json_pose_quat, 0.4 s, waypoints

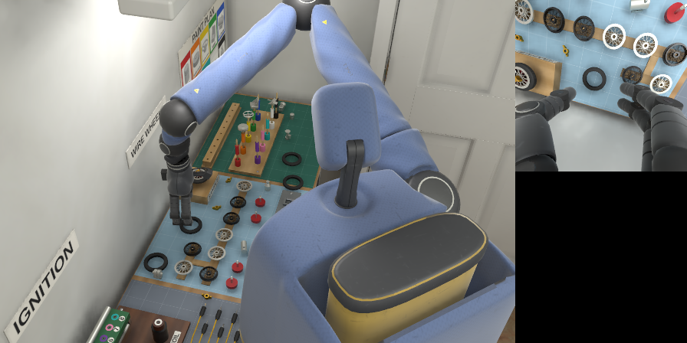R 554 147 96, 8 -7 -99, -85 52 -10, 74, tips 0 -55 177, 15 41 178, -15 41 178. Base. Camera -551 519 1249, 66 -36 -66, -47 -88 1
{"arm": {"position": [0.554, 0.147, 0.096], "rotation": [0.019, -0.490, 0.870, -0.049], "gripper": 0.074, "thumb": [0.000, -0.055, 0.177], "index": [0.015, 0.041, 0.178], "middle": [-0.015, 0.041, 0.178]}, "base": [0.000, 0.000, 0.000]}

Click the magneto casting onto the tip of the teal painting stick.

{"arm": {"position": [0.494, 0.222, 0.086], "rotation": [0.025, -0.450, 0.891, -0.060], "gripper": 0.044, "thumb": [0.000, -0.037, 0.177], "index": [0.015, 0.028, 0.178], "middle": [-0.015, 0.029, 0.178]}}
